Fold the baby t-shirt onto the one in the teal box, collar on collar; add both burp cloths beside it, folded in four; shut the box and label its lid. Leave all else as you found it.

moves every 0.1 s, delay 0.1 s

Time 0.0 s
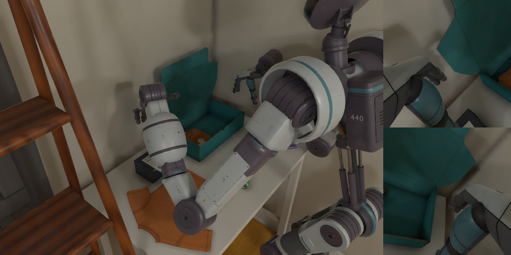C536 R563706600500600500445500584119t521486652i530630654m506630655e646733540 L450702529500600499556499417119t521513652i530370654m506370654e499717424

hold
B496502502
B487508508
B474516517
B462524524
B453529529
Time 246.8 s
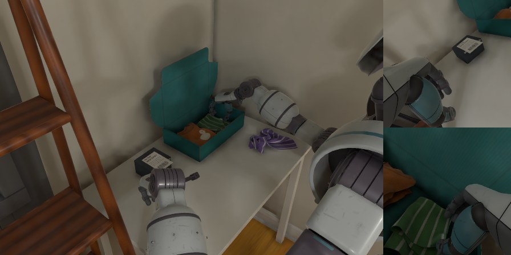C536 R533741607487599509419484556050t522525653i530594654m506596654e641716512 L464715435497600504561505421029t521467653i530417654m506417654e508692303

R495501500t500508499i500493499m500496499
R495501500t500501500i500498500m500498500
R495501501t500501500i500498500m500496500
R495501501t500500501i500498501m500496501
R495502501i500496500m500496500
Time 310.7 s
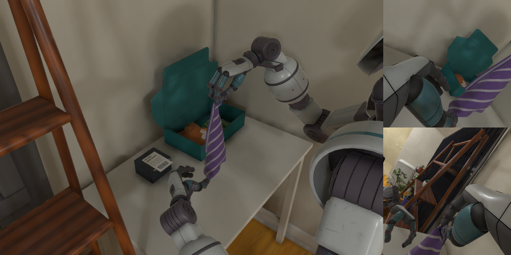C536 R521648496457587475425450458000t522553651i531570654m506565652e633701526 L502709462563538568573500432051t521477653i530406654m505406654e547723312

L503501531504507497500t500498500i500502500m500502500
L499501527504508497500t500491499i500506499m500504499
L496501523503509497500t500499500i500503500m500502500
L494502521502510497500t500499500i500502500
L493501520501511497500t500495499i500504500m500503500
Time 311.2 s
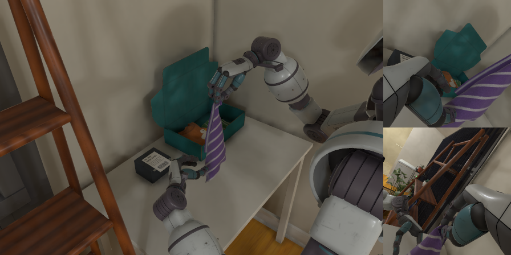C536 R521648496457587475425450458000t522553651i531570654m506565652e633701526 L503709476575530559562500421039t522470653i530412654m506410654e540727329

L491500519501512497500t500501500i500501500m500502500
L491500518501513497500t500499500i500501500
L491500517502513498500t500494499i500504499m500502499
L491500517502512498500t500500501i500501501m500502501
L492500516501512498500t500500501i500501500m500501500
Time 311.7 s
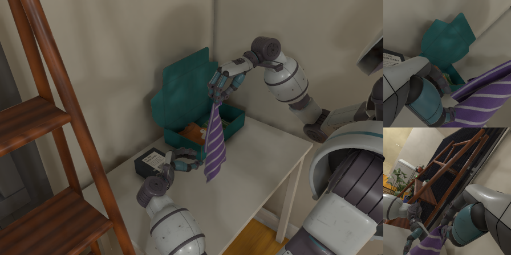C536 R521648496457587475425450458000t522553651i531570654m506565652e633701526 L500708485588524540541500409031t522466652i530416654m506413654e527725346

L493501516501513498500t500494499i500504499m500503499
L494501516501512498500t500501500i500501500m500502500
L496501517501512497500t500498499i500501500m500501500
L497500517501513498500t500503501i500498501m500499501
L499500518500513498500t500503501
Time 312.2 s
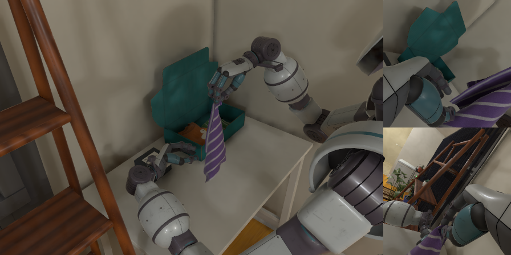C536 R521648496457587475425450458000t522553651i531570654m506565652e633702526 L498708493597518519519500402029t522465652i530417654m506415654e518720364

L500501517500513499500t500497500i500503500m500501500
L501501517500513499500t500499500i500501500m500501500
L501501518500513499500
L502501517500512498500t500496499i500503499m500502499
L503501514500510499500t500500501i500501500m500501500
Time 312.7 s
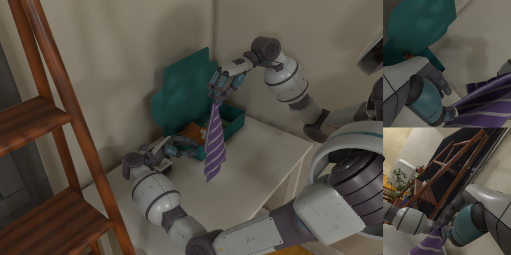C536 R521648496457587475425450458000t522553651i531570654m506565652e633701526 L498708501599515495494500400028t522465653i530418654m506416654e510712385

L503500510500507500500t500501500
L501499505500504500500t500494499i500503500m500502500
Lt500501500i500499500m500502500
Li500499500
hold
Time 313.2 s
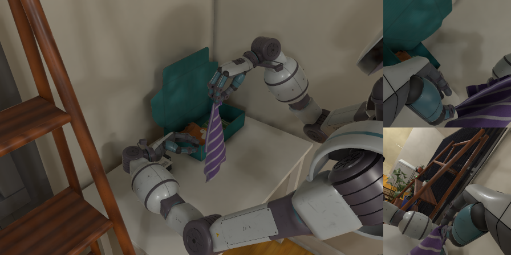C536 R521648496457586475425450458000t522553651i531570654m506565652e633702526 L499708504598514485485500401025t522464653i530419654m506418654e508707395

hold
L503501500
L506501499
L510501499
L512500499
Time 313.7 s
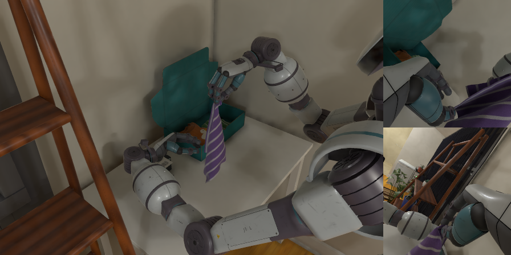C536 R521648496457586475425450458000t522553651i531570654m506565652e633702526 L501709504598514486486500401026t521465653i530419654m506418654e509708394

L514501499
L515502499t500499500m500501500
L515502499t500497500i500501500
L516502499t500499500
L513502499t500498500
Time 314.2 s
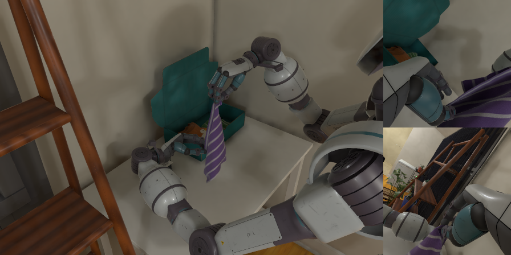C536 R521648496457586475425450458000t522553651i531570654m506565652e633702526 L509710503598514486486500401024t522464653i530420654m506419654e513712391

L508501500t500493498i500504499m500502499
L504500500t500499500i501500500m500500501
Lt500502501i500499501m500500501
hold
Lt500500501i500501500m500502499
Lt500499500m500501500
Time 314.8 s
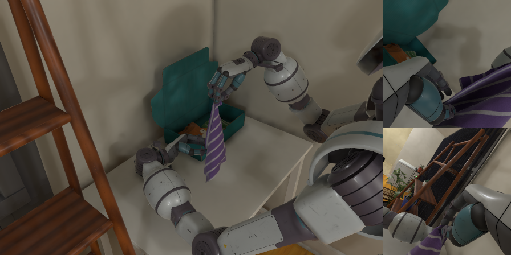C536 R521648496457586475425450458000t522553651i531570654m506565652e633702526 L512710503598514486486500401022t521463654i530420655m506420655e515714389

Lt500493498i500505499m500503499
Lt500498499i500501500m500501500
Lt500498500i500503500m500504500
Lt500499501i500503501m500504501
Lt500501500i500501500m501500500
Lt500493498i500505498m500502499
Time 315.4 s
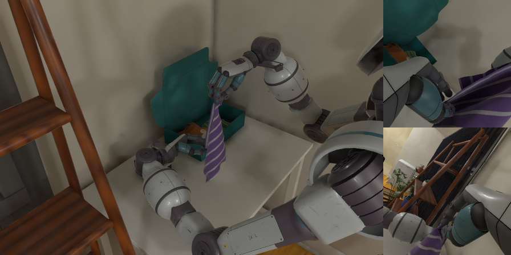C536 R521648496457586475425450458000t522553651i531570654m506565652e633702526 L512710503598514486486500401014t522459653i530425655m506425655e515714389

Lt500499500i500503500m500502500
Lt500498501i500503501m500504501
Lt500499501i500502501m500504500
Lt500497499i500503499m500502499
Lt501489497i500508497m500504498
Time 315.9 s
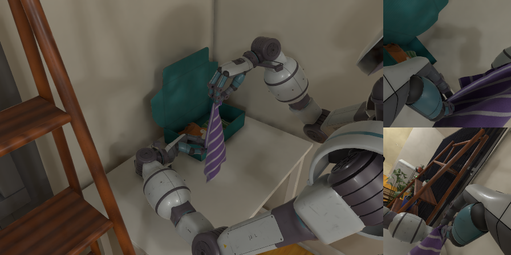C536 R521648496457586475425450458000t522553651i531570654m506565652e633702526 L512710503598514486486500401006t522455653i530430655m506429655e515714389

Lt500498500i500503500m500503500
Lt500499501i500502501m500504501
Lt499504501i500497501m500503501
Li500497500m500505500
Lt500503500m500505500
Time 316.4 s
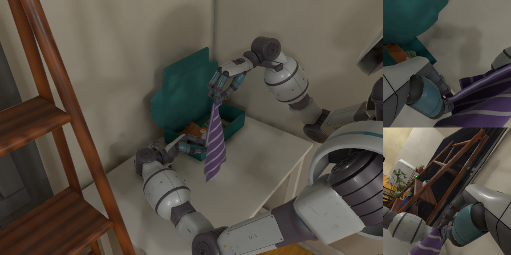C536 R521648496457586475425450458000t522553651i531570654m506565652e633702526 L512710503598514486486500401000t521453653i530432655m506433655e515714389

Lt500499500i500501500m500502500
Lt501490497i500507498m500501498
Lt502481494i499513496m500504497
Lt503477491i499515494m500506496
Lt502479492
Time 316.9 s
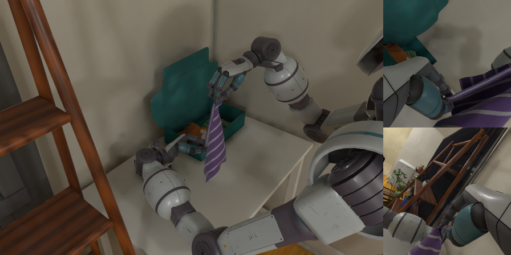C536 R521648496457586475425450458000t522553651i531570654m506565652e633702526 L512710503598514486486500401000t522451652i530434654m506437654e515714389

hold
Lm501505498
hold
Lt502479492
hold
hold
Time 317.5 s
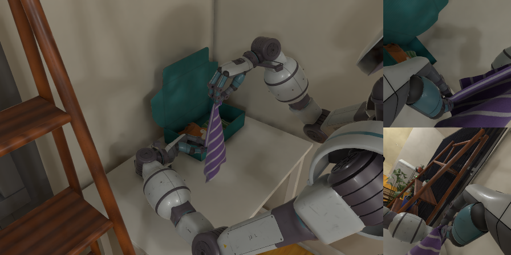C536 R521648496457586475425450458000t522553651i531570654m506565652e633702526 L512710503598514486486500401000t522450652i530434654m506438653e515714389

hold
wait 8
R500501501 L495499496500498502500
R500502502 L490497492499496505500
R501503502500500501500 L485495487499494507500
R501504502 L482493484500493509500
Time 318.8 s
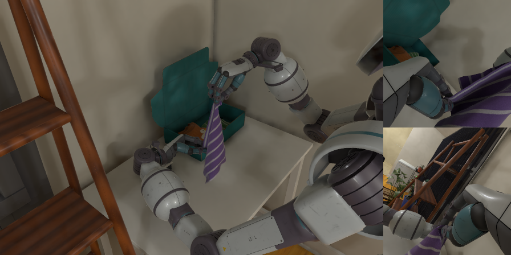C536 R521649497456586475425449458000t522553651i531570654m506565652e634702526 L508709501598520491491499400000t522450652i530433654m506438653e513714384

R501506502 L481493482500492510500
R501506503 L482492482499492510500
R501507503499500501500 L483493482499492509500
R501506503e504507494 L484492483499492510500
R501507502 L486492483499492510500
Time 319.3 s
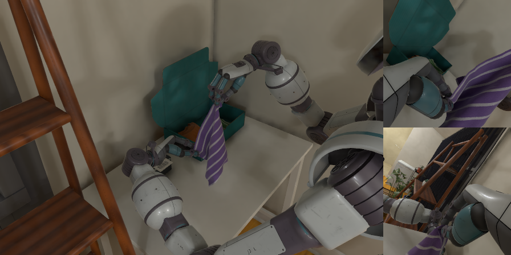C536 R521652498455585474426448458000t522553651i531570654m506565652e636704524 L499706493593536504504498400000t522450652i530433654m506438653e509713373

R501506502 L487490483500492510500
R501507502500500501500 L487491483500492510500e494495471
R501507503 L488491483499492510500
R501508502499500501500 L490491482499492510500
R501508502 L491490482499493510500
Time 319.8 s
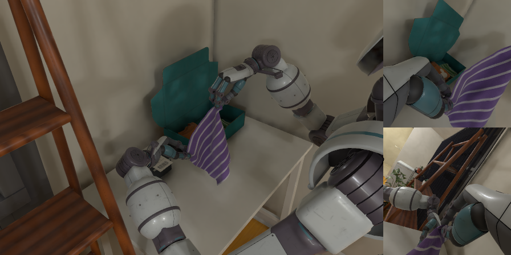C536 R522656499454585474426447458000t522553651i531570654m506565652e639707522 L491702485583553517520500402000t521450652i530433654m506438653e506711358

R501508502499500501500 L492490482498493510500
R501508502 L494489481498493510500
R501509502499500501500 L495489480498493510500
R501509502499500502500 L496488480498492511500
R500509502 L497489480498493511500
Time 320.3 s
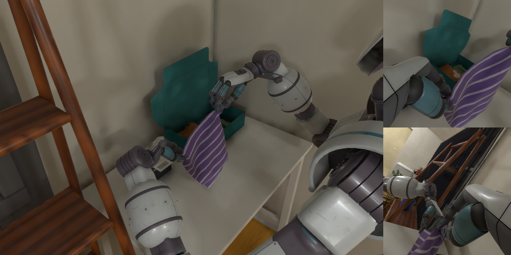C536 R522660500452583472428444459000t522553651i531570654m506565652e643711518 L485697474567570527535503406000t521450652i530433654m506438653e504706340

R501509502500500501500 L498488481498493510500
R501510502500500501500 L498488482498493510500
R501510501499500502500 L499488484499493511500
R500510501 L500488485498493511500
R500510501499500501500 L500488487498492510500
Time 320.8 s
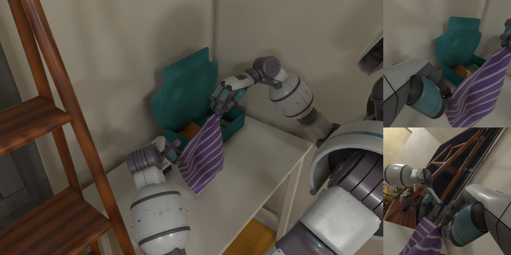C536 R523665501450581471429442460000t522553651i531570654m506565652e646713516 L483692466549581532545508411000t522450652i530433654m506439653e504703329

R500510502499500501500 L500488489497492510500
R501511502499500502500e505509489 L501489491496493510500
R501510502499500502500 L500486492496493510500
R500511501499500502500 L501487492496493510500
R500511501 L501487493496493510500
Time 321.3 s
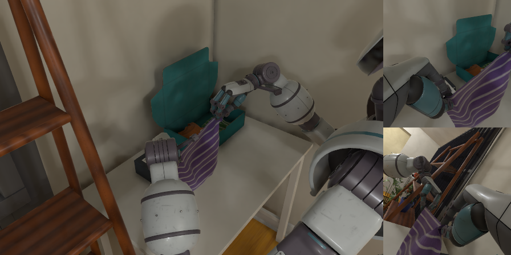C536 R523671502447579470431439461000t522553651i531570654m506565652e649717511 L482685460528590534556513418000t522450652i530433654m506439653e502698321

R501511501499500502500 L501487494496493510500
R501511501 L501486495496492510500
R500512501499500502500t502516494 L501486495496492510500
R500509501 L501488497497494509500
R500507501499500501500 L501493498497496506500i499515494
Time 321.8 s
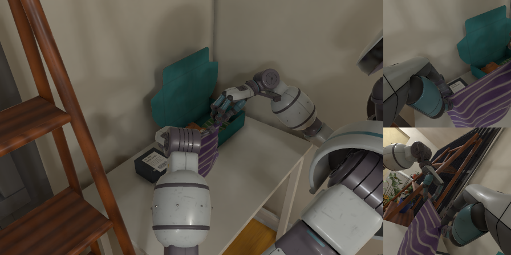C536 R523676502445577469433436462000t522553651i531570654m506565652e652720507 L481678457507595531564520426000t522449652i530433654m506439653e498694321

R500503501 L501496499
hold
L500500500500500500500
Lm501505498
hold
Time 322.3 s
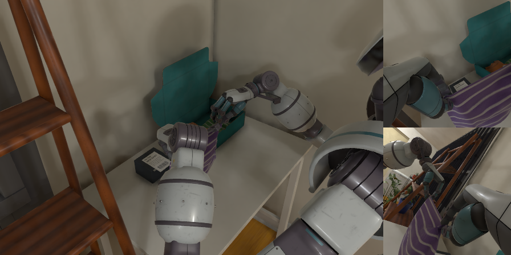C536 R523678502444576468433436462000t522553651i531570654m506565652e653721505 L481676456502596529565521427000t522449652i529433655m506439653e497693323

hold
hold
hold
hold
hold
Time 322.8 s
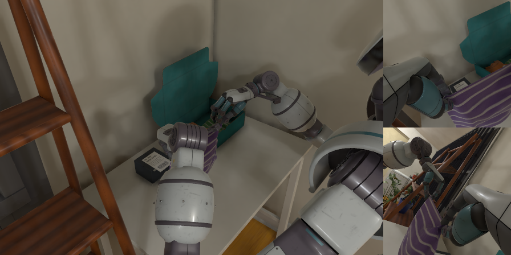C536 R523678502444577468433436462000t522553651i531570654m506565652e653721505 L481676456502596529565521427000t522449652i529433655m507439653e497693323

hold
hold
hold
hold
hold
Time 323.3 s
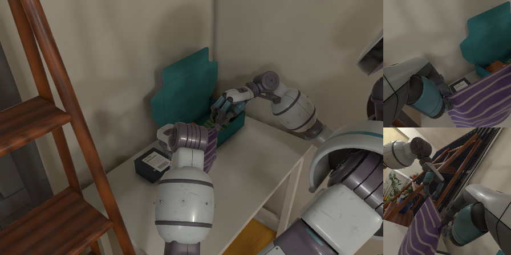C536 R523678502444577468433436462000t522553651i531570654m506565652e653721505 L481676456502596529565521427000t522450652i529433655m507439653e497693323

hold
hold
hold
hold
hold
hold
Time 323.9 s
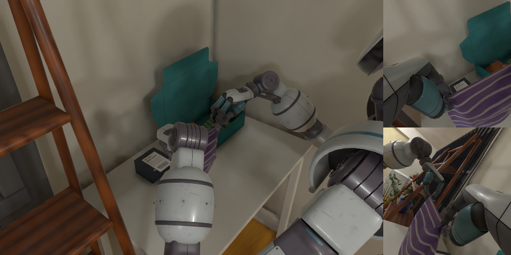C536 R523678502444577468433436462000t522553651i531570654m506565652e653721505 L481676456502596529565521427000t522450652i529433655m507439653e497693323

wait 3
R496501501500500499500 L497501501500499501500
R492503502501499499500 L494502502
R487506504501499498500 L490503503500498502500
R485508505502499497500 L488505504500497503500
R484509505502499497500 L487506504500497503500
R485509504502499498500 L488506503499497503500
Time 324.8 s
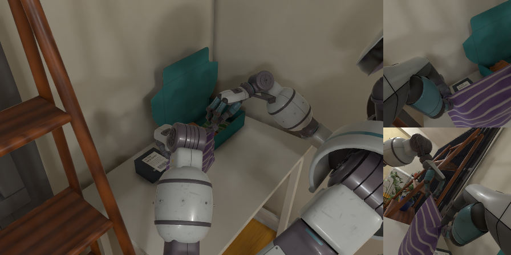C536 R517680504447579469432439460000t522553651i531570654m506565652e648719508 L477678458498596529567523429000t522450652i529433655m507439653e497693324

R486511504502499497500 L489507503499497503500
R486511504502499497500 L489509503500497503500
R487512503502499497500 L489509503500497503500
R488513503502499497500 L490510502499497503500
R489514503502499497500 L490511502499496502500
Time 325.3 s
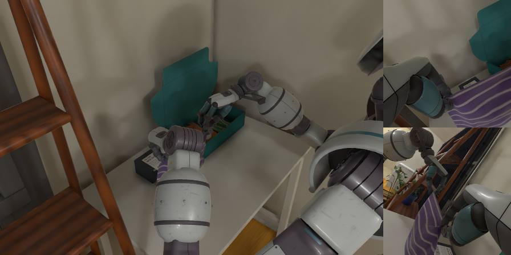C536 R510687506453583470429444457000t522553651i531570654m506565652e642717510 L471682460492596528569525433000t522450652i529433655m507439653e498695326

R489515502502498497500 L490514503499496501500
R491516501503498497500e491498500 L492515502499495502500t502479492
R494515500503498497500e493499499 L495514500499496502500
R499515498502499497500 L500514497499498501500
R503514495501499498500 L504514495
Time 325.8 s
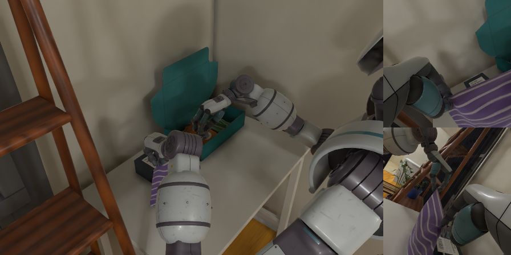C536 R506695507459587472428450452000t522553651i531570654m506565652e639716511 L467690460487596525573526437000t522449652i529432655m507439653e501698326

R507514492501499498500 L508515493
R509514491 L510515491
R509513492502499499500 L510514491
R509513492 L510514492499499499500
R509511493501500498500 L510513492
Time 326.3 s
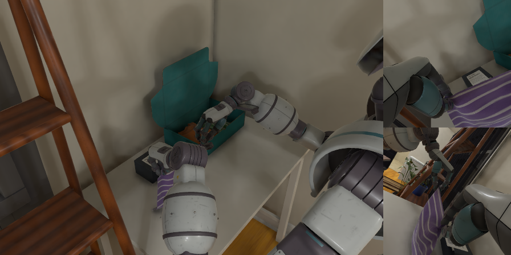C536 R510703503461588473428453450000t522553651i531570654m506565652e644719508 L471698456487596525573526437000t522449653i529432655m507439653e506700319

R510512493 L510513492499500498500
R510511492501500498500 L511512491
R510511491 L511512491499500499500
R510511491501500499500 L511511491499500499500
R511511491501500499500 L511511492498500498500
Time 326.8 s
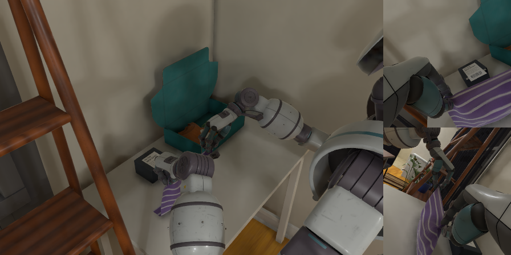C536 R514708499464590475426456449000t522553651i531570654m506565652e649720506 L476704452489597523574524437000t522449652i529432655m507439653e509701314

R510510492 L511511492
R510510492501500498500 L511512491499500498500
R510511491 L511512491
R510511491 L511512491499500499500
R510511491500499499500 L511512491498500499500
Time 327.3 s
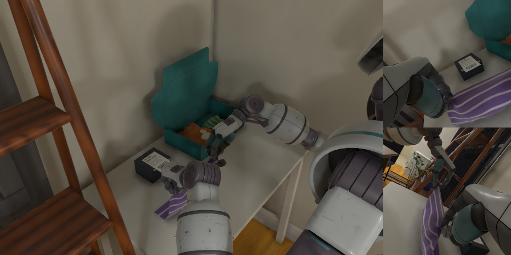C536 R520714495466591476425458449000t522553651i531570654m506565652e655722504 L481710447491597521575520437000t522449652i529432655m507439653e514701309

R510510492501499499500 L511511492498500498500
R510512492501500498500 L511512492
R510511492e511505492 L511512491499500498500
R511510492501500499500 L511511491499501498500
R511510491501500499500 L511511491499501498500
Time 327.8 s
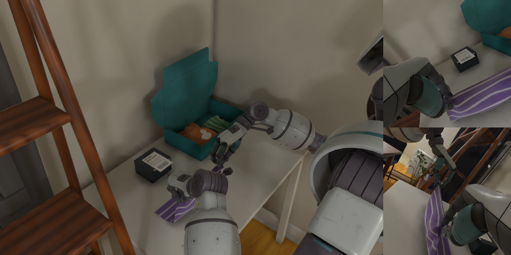C536 R525720490468592477424460448000t522553651i531570654m506565652e662724501 L487716442494598519576517437000t522449652i529432655m507439653e518701303

R510509491501500499500 L511511491498500499500
R510510491 L512511491498500499500
R511509492501500499500 L512510491499500499500e507496489
R511510491 L512510491499500498500e507495488
R511508491500500499500 L512510490e507496489
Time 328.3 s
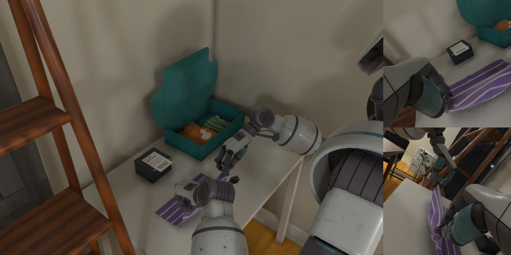C536 R531725485469593479424463447000t522553651i531570654m506565652e668726497 L493722437496599517575514436000t522449652i529432655m507439653e522700297

R511509490500500498500 L512510490499500499500e508497489
R512509491 L512509490499500499500
R511507491501500499500 L512508491499500498500
R512508490 L513509491
R511507491 L512509490499500499500
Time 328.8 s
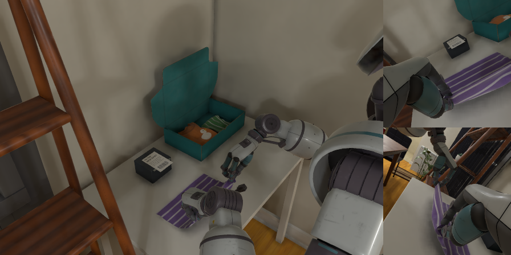C536 R537730480471594480423465447000t522553651i531570654m506565652e675726494 L500727432499599515576511436000t522449652i529432655m507439653e526698291

R510506492501499499500 L510507491499500499500
R507504494 L507505494499500499500
hold
L501501499
hold
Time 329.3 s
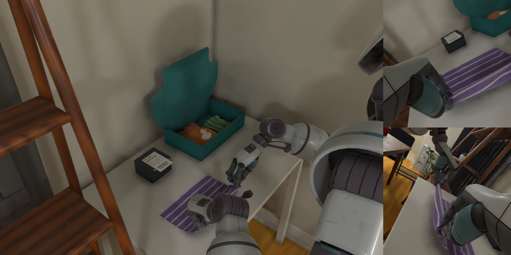C536 R541732477472594481423466446000t522553651i531570654m506565652e679726492 L504731428500599514576509436000t522449652i529432655m507439653e529697287

hold
hold
R498500501499501499500 L497500502499500499500
R495501503499501498500 L493499505497500498500
R491501505498500497500e486501502 L489499507496500496500
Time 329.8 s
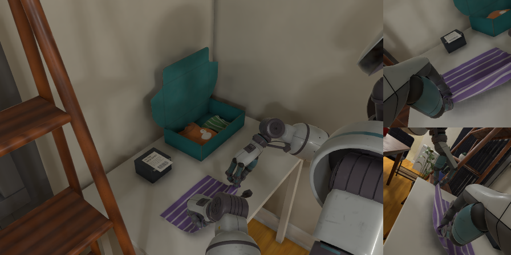C536 R541732477473594480422466447000t522553651i531570654m506565652e679726492 L504730428501599513576507435000t522449652i529432655m507439653e529697288

R489500507498499496500e482501504 L485499509495500495500
R488500507498500496500e481500507 L484499510495500495500
R488500507498500495500e482499508 L485499510495500495500
R489500507498500495500 L486499509495500495500
R488499507498500496500 L485499509495500496500
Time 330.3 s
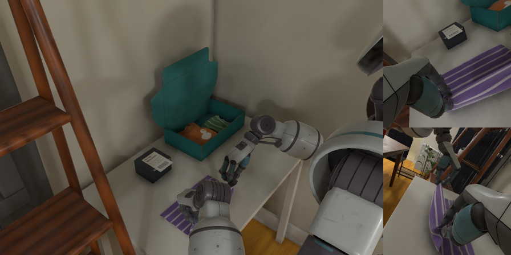C536 R534732481481595476420470448000t522553651i531570654m506565652e668726496 L496730433510599503576494435000t523449652i529432655m507439653e518700301

R489502506497500496500 L485501509495500495500
R488500507497500496500 L485500509495500495500
R489501507498500495500 L485500510495500495500
R489501507498500496500 L486501510495500495500
R489502506497500496500 L485502509495500496500
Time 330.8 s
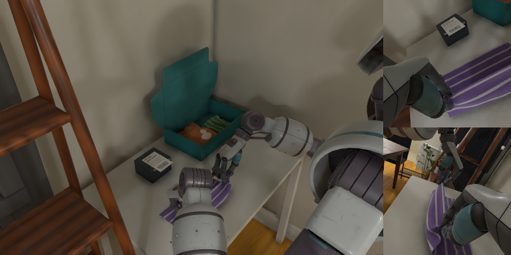C536 R530733484488595471418474449000t522553651i531570654m506565652e661725499 L490730438518598494575482436000t522449652i529432655m507439653e512701310

R489503506496500496500 L485503508496500496500i500516493
R489505506497500496500 L486505509496500495500
R490505507497500496500 L486507509496500495500
R490506507497500496500 L486507509495500496500
R489506507497501496500 L486508509495500496500
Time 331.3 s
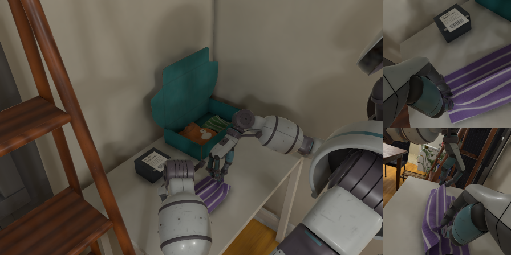C536 R524735487495594465416477451000t522553651i531570654m506565652e653724501 L483732442527595486573470438000t523449652i530432655m507439653e507703322

R489506506497501496500 L486508508496500496500
R489505507496500495500 L487508509496500495500
R490505507496500495500 L487508508495500494500
R490507507497500496500 L486508509495500494500
R489507507497500496500 L487509509495500494500
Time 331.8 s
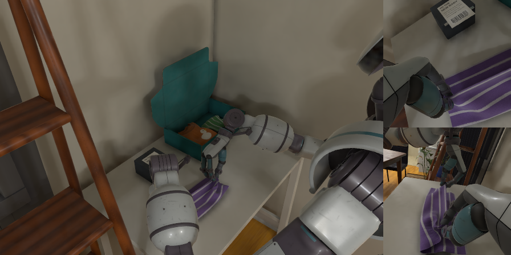C536 R519738490502591458414481453000t522553651i531570654m506565652e645722503 L476737447536590477569457442000t523449652i530432655m507439653e503703333

R490507507497500496500 L488509508495500494500
R492505506497500496500 L490508507496500495500
R494504504498500497500 L493506505497500497500
R497502502 L497503502
hold
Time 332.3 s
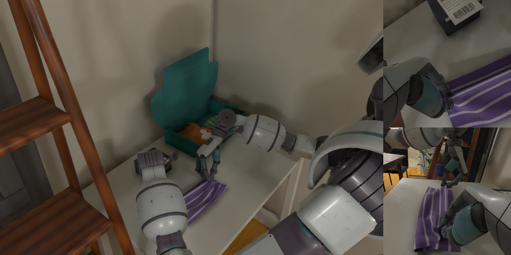C536 R515741493508588454413484453000t522553651i531570654m506565652e637720504 L472740450544585470565447445000t523449652i530432655m507439654e500703344

hold
L500500500500500500500
hold
L499500501
R499501501499500499500 L498500501499500499500
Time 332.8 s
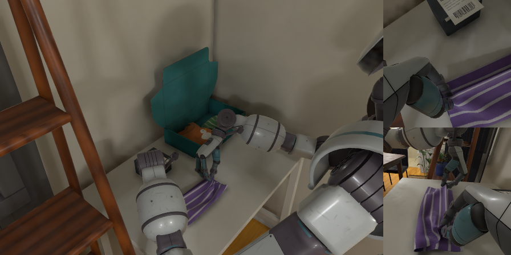C536 R515741493508588454413484453000t522553651i531570654m506565652e637720504 L472740450544585470565447445000t523449652i530432655m507439654e500703344

R497501502 L497502502
R496502503499500499500 L495504504498501498500
R495503503499500498500 L493504505497501497500
R495504503499500498500 L492504505496500496500
R495504503499500498500 L493504505496500497500
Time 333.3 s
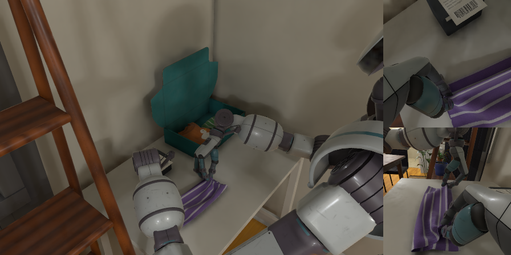C536 R513742494510587452413485454000t522553651i531570654m506565652e635719505 L470741452547582466562443447000t523449652i530432655m507439654e499703348

R495503503499500499500 L495504504497500498500
R496502502499500499500 L495502503499500499500
L497502501
hold
L500500500
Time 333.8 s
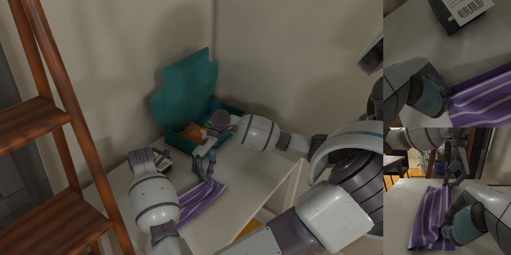C536 R512743495512586451413486454000t522553651i531570654m506565652e632719505 L467743453549579463560439449000t523449652i530432655m507439654e497702353

hold
Ri498485495 Li499516494
R500500501500500501500t501511496i498489496m500499500 Lt500485494i499512495m500502498
R500499501501500501500t500499500i499496499m500503502 L500499500t499495498i500505498m499497500
R501499502501500502500t500491502i500503500m500508502 L500498500501500502500t499506501i500497500m499490501
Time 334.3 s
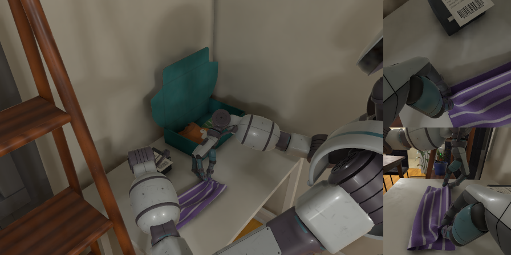C536 R512743496511586451413485454000t521552651i530570654m506566652e632719505 L467743453549579463561439449000t523449652i530432655m507438653e497702353

R501498502502500502500i500502500m500505502 L500498501502500503500t498504501i500499500m499493501
R502498502502500502500t500489502i500506501m500506501 L500498500502500502500t499507501i500496500m500491501
R501498502502500503500t500496500i500502500m500502500 L500497500502501502500t500503500i500498500m500497500
R501499502t500496500i500504500m500504500 L499498500t500505500i500495500m500496500
R500499501501500501500t500496500i500505500m500505500 L500499501501500501500t500507500i500493500m500495500
